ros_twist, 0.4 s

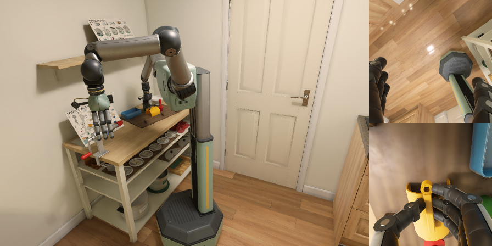R 117 -740 91, -1 -1 -100, 45 -89 0, 5, tips 0 -15 145, 23 10 147, 0 8 146, -23 9 147. L 496 458 489, 0 0 -100, 0 -100 0, 126, tips 0 76 145, 23 -74 147, 0 -74 147, -23 -74 147. Base. Camera 453 1364 886, -29 -86 -42, -94 33 -5

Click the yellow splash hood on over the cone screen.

right_twist: {linear: {x: 0.008, y: 0.011, z: 0.130}, angular: {x: 0.00, y: 0.00, z: -0.03}}
right_gripper: {position: 0.000}
right_thumb: {thumb_x: 0.000, thumb_y: 0.000, thumb_z: 0.000}
right_index: {index_x: 0.000, index_y: 0.000, index_z: -0.003}
right_middle: {middle_x: 0.000, middle_y: 0.000, middle_z: 0.000}
right_ring: {ring_x: 0.000, ring_y: 0.000, ring_z: 0.000}
left_twist: {linear: {x: 0.000, y: -0.001, z: 0.000}, angular: {x: 0.00, y: 0.00, z: 0.00}}
left_gripper: {position: 0.126}
left_thumb: {thumb_x: 0.000, thumb_y: 0.000, thumb_z: 0.000}
left_index: {index_x: 0.000, index_y: 0.000, index_z: 0.000}
left_middle: {middle_x: 0.000, middle_y: 0.000, middle_z: 0.000}
left_ring: {ring_x: 0.000, ring_y: 0.000, ring_z: 0.000}
cmd_vel: {linear: {x: 0.000, y: 0.000}, angular: {z: 0.000}}
